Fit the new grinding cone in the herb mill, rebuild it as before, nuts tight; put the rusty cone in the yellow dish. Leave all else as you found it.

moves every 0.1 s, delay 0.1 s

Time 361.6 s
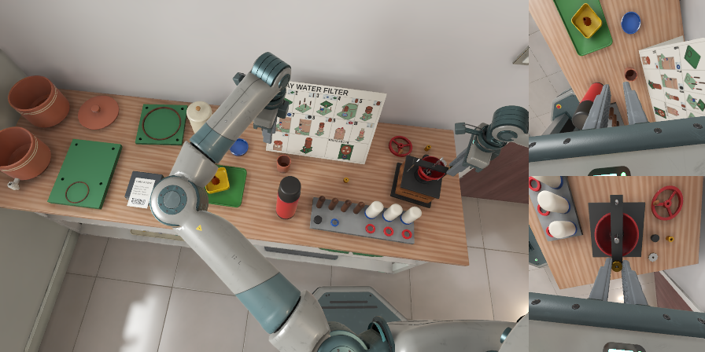C566 R650740360500600500563500578019e724672317 L504710372500600500532500595025e457664304

R500500500500566500500
R500500500500565500500
R500500500500565500500
R500500500500566500500e497498502
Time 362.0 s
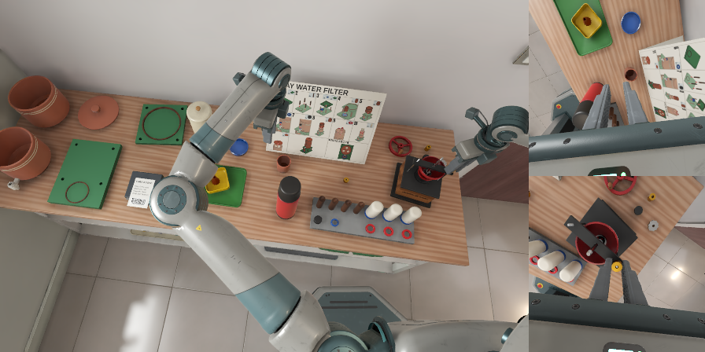C566 R650740359500600500600500508019e724671317 L504710372500600500532500595025e457663304

R500500500500566500500
R500500500500566500500
R501500500500566500500e497498502
R501500500500566500500
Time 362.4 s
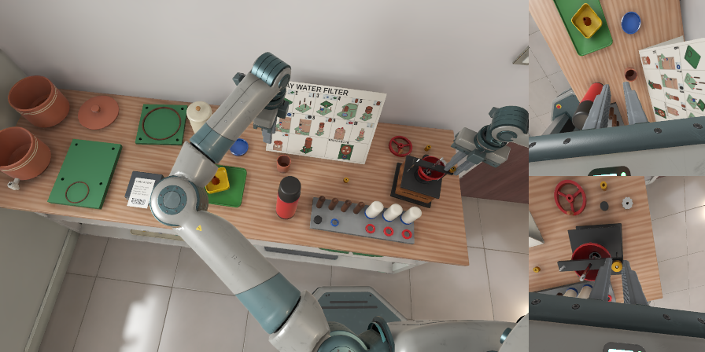C566 R650740360500600500580500441019e724670317 L504710372500600500532500595025e457664304

R501500500500565500500
R501500499500565500500
R501500499500562500500e497497502
R501500499500543500500
